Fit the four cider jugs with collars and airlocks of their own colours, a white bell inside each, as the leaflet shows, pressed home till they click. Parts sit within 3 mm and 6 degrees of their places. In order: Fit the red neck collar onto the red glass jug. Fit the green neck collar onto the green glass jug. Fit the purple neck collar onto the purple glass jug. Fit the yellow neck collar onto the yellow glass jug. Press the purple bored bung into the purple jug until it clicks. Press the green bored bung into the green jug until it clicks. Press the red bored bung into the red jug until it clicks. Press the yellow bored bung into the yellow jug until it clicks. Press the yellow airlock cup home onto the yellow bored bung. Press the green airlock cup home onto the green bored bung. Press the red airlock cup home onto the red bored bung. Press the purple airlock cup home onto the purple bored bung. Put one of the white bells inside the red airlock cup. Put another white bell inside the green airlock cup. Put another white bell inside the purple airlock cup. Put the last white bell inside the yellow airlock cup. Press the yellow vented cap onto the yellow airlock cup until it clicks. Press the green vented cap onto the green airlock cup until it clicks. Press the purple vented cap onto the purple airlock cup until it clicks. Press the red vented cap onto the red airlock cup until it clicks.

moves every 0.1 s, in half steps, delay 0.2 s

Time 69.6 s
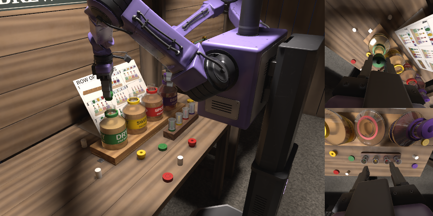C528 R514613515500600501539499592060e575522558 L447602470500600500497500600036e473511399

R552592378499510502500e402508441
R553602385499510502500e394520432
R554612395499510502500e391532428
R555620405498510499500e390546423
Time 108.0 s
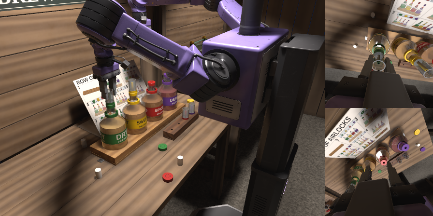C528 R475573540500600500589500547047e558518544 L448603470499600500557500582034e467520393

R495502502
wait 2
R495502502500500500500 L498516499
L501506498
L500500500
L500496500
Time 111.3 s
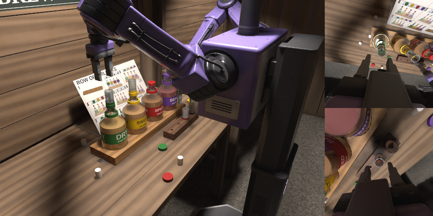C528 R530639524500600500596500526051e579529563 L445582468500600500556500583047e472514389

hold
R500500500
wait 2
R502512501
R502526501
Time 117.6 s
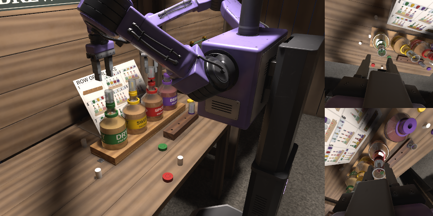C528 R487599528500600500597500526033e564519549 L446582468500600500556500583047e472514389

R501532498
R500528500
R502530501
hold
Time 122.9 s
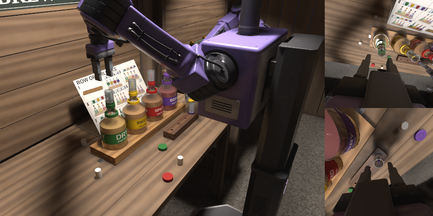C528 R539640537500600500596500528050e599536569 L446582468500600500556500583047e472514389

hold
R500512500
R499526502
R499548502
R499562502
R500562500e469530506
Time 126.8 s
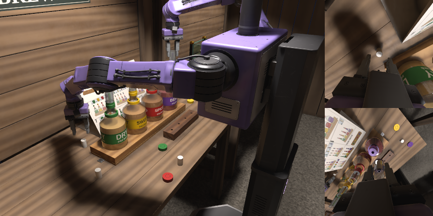C528 R510586554501600500596499526033e592516558 L410652477501600500599499517047e459562419

R490526506
hold
hold
hold
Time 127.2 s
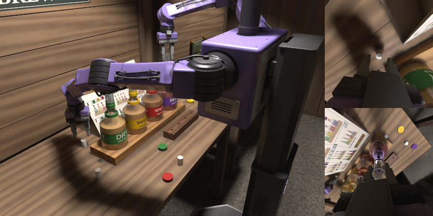C528 R507591556500600500596500526033e589518559 L410654477500600500599500516047e459563420

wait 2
R501514503
R500528504
R500536504
R498536503
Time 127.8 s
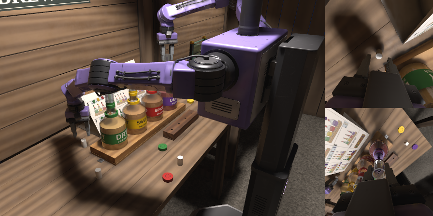C528 R507592556500600500596500526033e589518559 L410654477500600500599500516047e459563420

R499524502
hold
hold
hold
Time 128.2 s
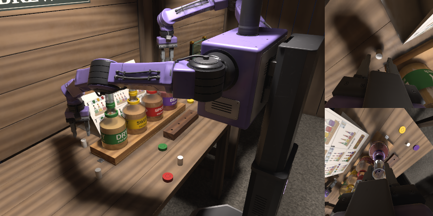C528 R506597557500600500596500526033e588520560 L410654477500600500599500516047e459563420

hold
R502510501
R502520501
R503530499e495516509
R500534500
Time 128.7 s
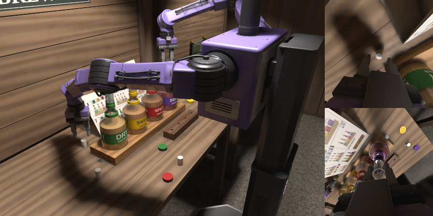C528 R507598557500600500596500526033e587520560 L410654477500600500599500516047e459563420

R500534500
R500530500
R500526500
R500526500
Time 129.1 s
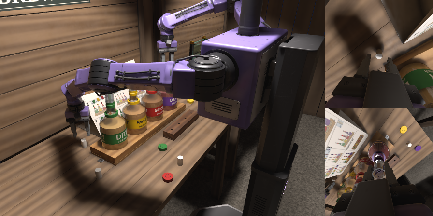C528 R507602557500600500596500526033e587522561 L410654477500600500599500516047e459563420

R500530500
R500536500
L496504503500500500500
hold
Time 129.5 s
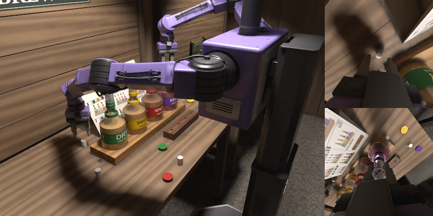C528 R507603557499600501596500526033e586522561 L410653477500600500599500516047e459563420

hold
hold
R499520502
R499506502
R500500500
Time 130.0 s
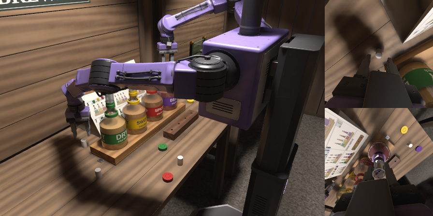C528 R507603557499600501596500526034e586522561 L410653477500600500599500516047e459563420

R500496500
R500496500
hold
hold
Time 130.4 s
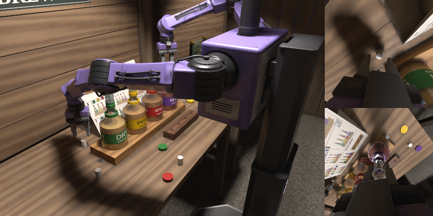C528 R507603557500600500596500526034e586522561 L410654477500600500599500516047e459563419

hold
R500496500500500500513 L503514499
L505530498
L505542498
R500498500 L503546499
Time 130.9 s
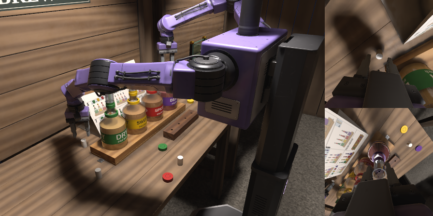C528 R507602557500600500596500526047e586522561 L410655477500600500599500516047e459564420

R500486500e503500502 L502536501
R500470500e507496499 L500522500500500500460
R500456500 L500508500500500500460
R501452498 L501502498499500502468
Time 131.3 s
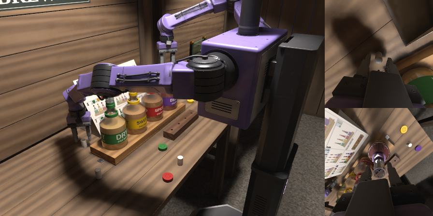C528 R507600557500600500596500526047e587521561 L410661477500600500599500516022e460567422

R501462498 L501500498
hold
R500490500
hold
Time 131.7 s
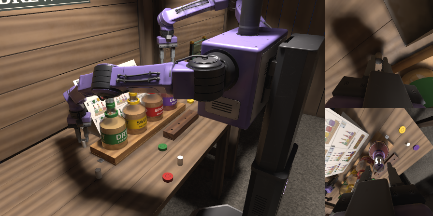C528 R507595557500600500596500526047e588519560 L410661477500600499599500516022e460567422

hold
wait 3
R501488503 L502490501
R503472506500498500500 L503476504e496488486
R512446523500496500500 L513448514
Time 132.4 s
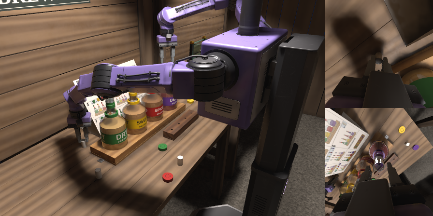C528 R507594557500600500596500526047e588519560 L410661477500600499599500516022e460567422

R522426539500494500500 L526424524
R532416557500492500500e542494503 L539396538
R541418566500490500500 L548380545
R538434563 L552370550501500498500
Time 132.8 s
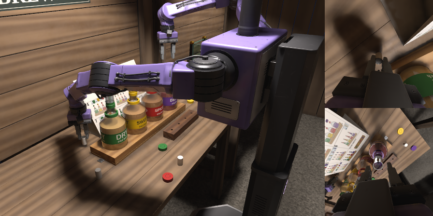C528 R508587560500600500596500528047e592517559 L412654479499600500599501516022e458561419

R534454551500494500500 L556368552e505424496
R521474532 L558368553
L560370552
L566370555
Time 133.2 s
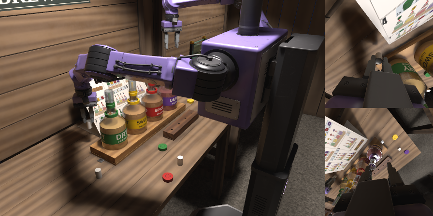C528 R514577569500600500595500532047e598518560 L420635486499600500599501516022e459549418

L570374555
L575378558e525436521
L582382559e528440524
L588388560e532444529
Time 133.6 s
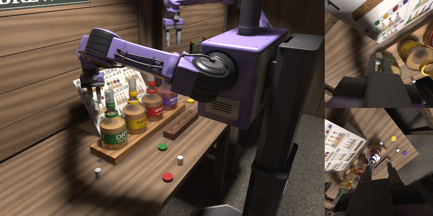C528 R515576570500600500595500532047e598518560 L430614496500600500599500516022e462538420

L594394561e536444534
L601400561e540446536
L606406561e542448539
L612412562e547452542
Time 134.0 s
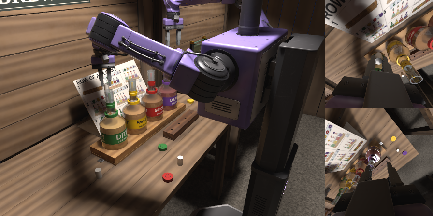C528 R515576570500600500595500532047e598518560 L442599503500600500599500516022e467529425

L614418563e550456546
L618424563e554460551
L623430564e558464553
L626440566e560470556
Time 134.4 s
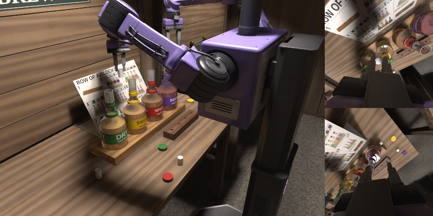C528 R515576570500600500595500532047e598518560 L458586513500600500599500516022e474522432

L626454566e564478558
L616484560e554490555
L596510549e543502547
L566532534
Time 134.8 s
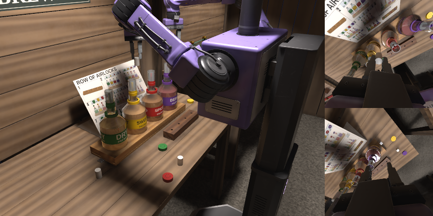C528 R515576570500600500595500532047e598518560 L479577524500600500599500516022e483518440

L539542520
L517534510
L507524504
L502512501
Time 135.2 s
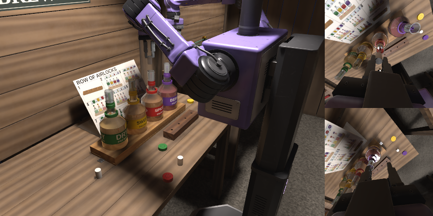C528 R515576570500600500595500532047e598518560 L487582528500600500599500516022e486520444

hold
hold
hold
hold
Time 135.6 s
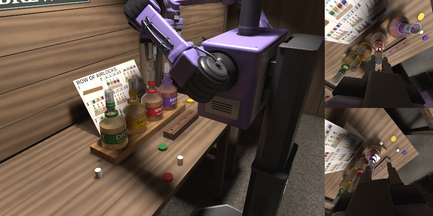C528 R515576570500600500595500532047e598518560 L487583528500600500599500516022e486520445

L499516497
L497534496
L497554496
L497564496
L500558500
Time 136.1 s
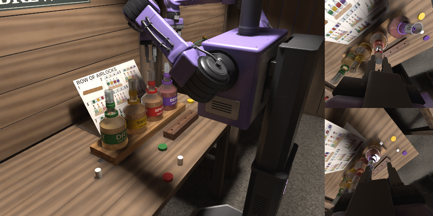C528 R515576570500600500595500532047e598518560 L487588528500600500599500516022e485521445

L500548500e489518503
L500530500e491514504
Le493510501
hold
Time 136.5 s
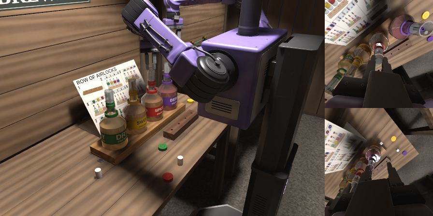C528 R515576570500600500595500532047e598518560 L487595528500600500599500516022e484524446

hold
hold
hold
L500500500500500500521
hold
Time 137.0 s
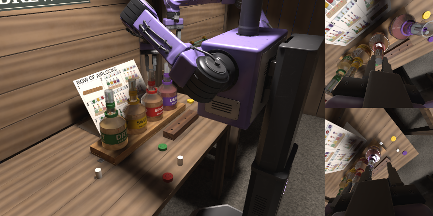C528 R515576570500600500595500532047e598518560 L487596528500600500599500516022e483524446

hold
hold
L502496497
L501490489
L503486465500496500504
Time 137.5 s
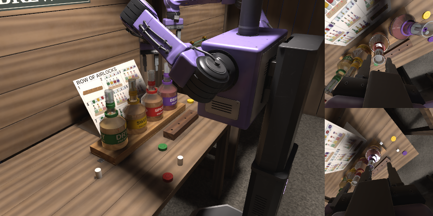C528 R515576570500600500595500532047e598518560 L487596528500600500599500516043e483525446

L505484429500490500500
R501498498 L509486393500482500500
L511488364500478500500e467436386
L513490349500474500500e471440372
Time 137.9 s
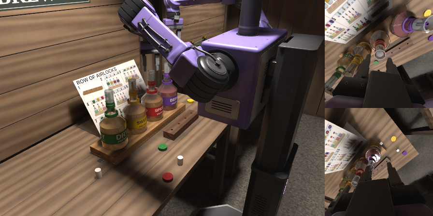C528 R515576571500600500595500532047e598518560 L488594521500600500598500520047e481519439

L511494344500472500500
L503504342498472499500
L494514343498472499500
L480528347498472499500e483488367
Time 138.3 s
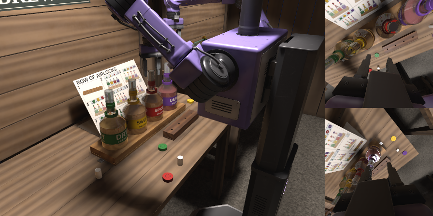C528 R515576570500600500595500532047e598518560 L489593499499600501594500533047e478511419

L467542354498472499500e480504372
L453556362498472499500e476520379
L441568371498472499500e477530389
L431578381498472499500e479540399
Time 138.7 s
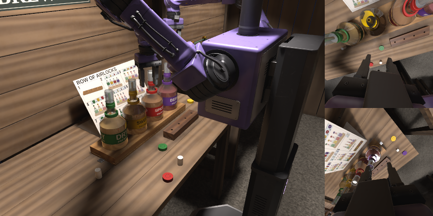C528 R515576570500600500595500532047e598518560 L484599474499600501588500547047e475509400

L425584392498470499500e478546408
L419590398498470499500e479552418
L416594405498470499500e481556428
L410598411497472501500e480560436
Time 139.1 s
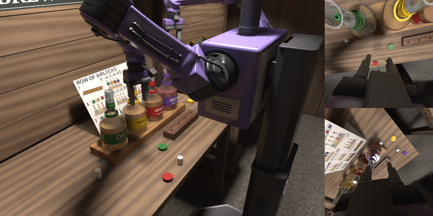C528 R515576570500600500595500532047e598518560 L473611458500600501580499560047e471516385

L408600414499472502500
L406602418499472502500
L405602420499472502500
R500500500 L405604420499472502500e484560466
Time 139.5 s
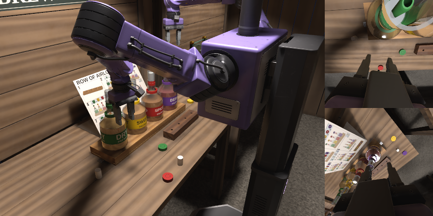C528 R515576570500600500595500532047e598518560 L461624448500600501572499570047e469525376

L407606421499472502500e483562472
L410606423499472502500e483562481
L416606428499474502500e483558490
L430596440499480502500e483552497
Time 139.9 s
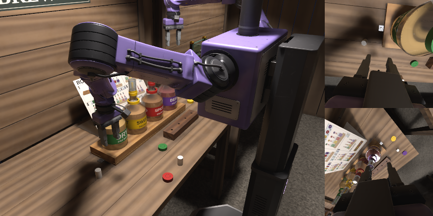C528 R515576570500600500595500532047e598518560 L446641435500600501560499580047e466534371

L449580456
L468556471
L484534484
L492518493
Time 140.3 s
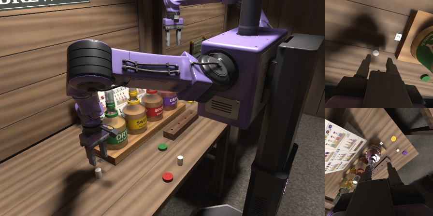C528 R515576570500600500595500532047e598518560 L439652429500600500554500584047e464541371

hold
hold
hold
hold
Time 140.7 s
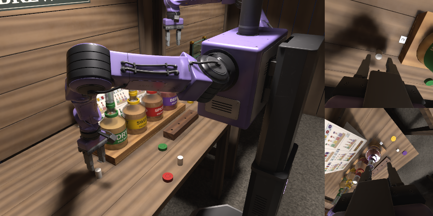C528 R515576570500600500595500532047e598518560 L438654428500600500554500584047e463542372

L501514498
L504528497
L504540497
L503542499
L500532500500498500500
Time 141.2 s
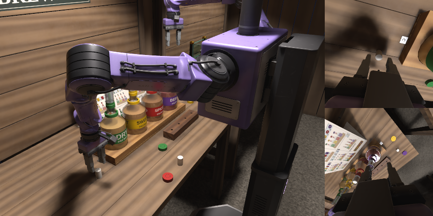C528 R515576570500600500595500532047e598518560 L438657428500600500554500584047e462543373

L500520500
hold
L500504500500500500500
hold
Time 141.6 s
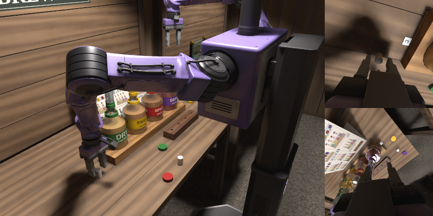C528 R515576570500600500595500532047e598518560 L438661428500600500553500585047e461544376

L500500500500500500460
L500498500500500500460
L500498500500500500462
hold
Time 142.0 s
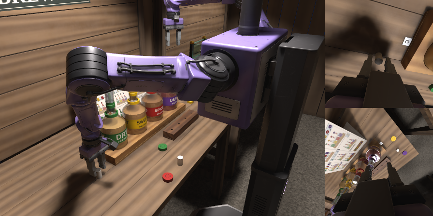C528 R515576570500600500595500532047e598518560 L438661428500600500554500584022e461544376

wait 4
R498506483 L500488500
R498516462500504500500 L501472503
R493534430500512500500 L503440511e515476477
R491552401500520500500 L504410521e520464472
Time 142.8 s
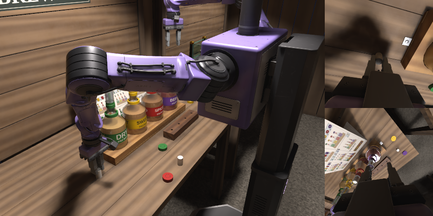C528 R514577569500600500595500532047e598517560 L438660428500600500554500584022e462544375

R491564381500526500500 L508380532e525454471
R490572371498528499500 L509362537e528446474
R492576367498530499500e460482482 L510352540e530440480
R493580368498530499500e450482479 L511348543e531440485
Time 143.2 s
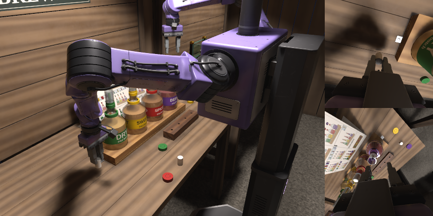C528 R513586551500600500598500520047e595515558 L439642432499600500554500584022e465538371

R499588374500532500500e448486478 L511346543e532438492
R510596384499532502500 L511344543e531438501
R529608411499532502500 L510344544e530436508
R548618442497530501500 L510344547e531436515
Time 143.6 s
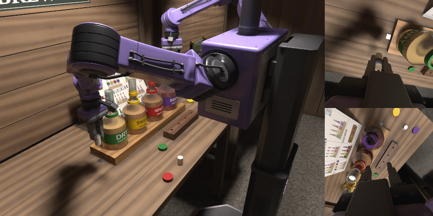C528 R512597534501600501600499506047e588512555 L440623438499600500553500584022e470529369

R569618483497530501500 L513346551e529436523
R582614521497530501500 L515346556e528436532
R591602551499530502500 L515350563e529434542
R593594572500530500500 L518358570e527436554
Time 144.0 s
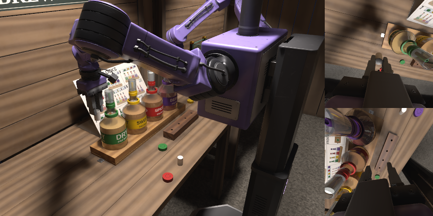C528 R520615529500600500599500490047e585514556 L441600445500600500554500584022e474519371

R593584584500530500500 L520378580e522442567
R593578593500530500500 L521404590e516450578
R592576597500530500500 L523448598e504464587
R591576599500530500500 L524488600
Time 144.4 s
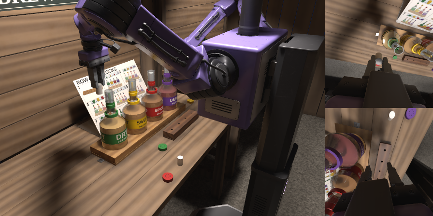C528 R536629542500600499596500473047e595519561 L444579457500600500554500584022e478510380

R589578600501532498500 L519522581
R588582597501530498500e565546518 L513538555
R582582591501528498500e556548515 L505536528
R574582580503526499500e549552516 L501526510
